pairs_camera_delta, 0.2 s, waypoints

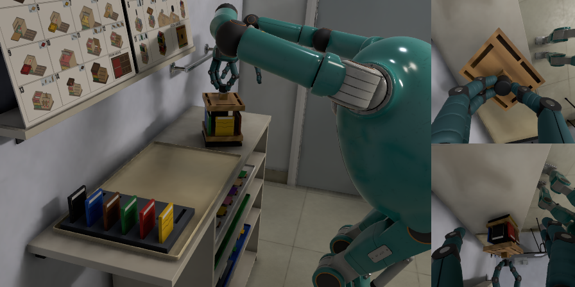R 102 -264 1709, -19 97 -17, 95 14 -27, 126, tips 0 -75 146, 12 74 147, -12 74 147. L 27 -200 1475, -3 91 40, 77 28 -57, 21, tips 0 20 145, 12 -18 147, -12 -18 146. Base. Camera 611, 3 -92 -40

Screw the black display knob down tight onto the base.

R: position x=+0 y=+0 z=+0 rotation rx=+0.1 ry=+0.0 rz=+0.0 | L: position x=-1 y=+0 z=+0 rotation rx=-0.8 ry=+21.6 rz=+9.4 grip=-15 thumb thumb_x=+0 thumb_y=-7 thumb_z=-3 index index_x=+0 index_y=+7 index_z=-2 middle middle_x=+0 middle_y=+6 middle_z=-2 | base forward=+0 left=+0 turn_left=+0.0
